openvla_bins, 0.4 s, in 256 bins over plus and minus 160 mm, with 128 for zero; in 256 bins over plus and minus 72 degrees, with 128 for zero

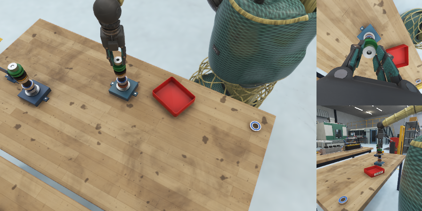R -164 -192 947, -1 49 87, 99 -9 6, 34. Camera 966, 1 -49 -87

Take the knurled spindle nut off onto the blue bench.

129 128 127 129 88 57 3
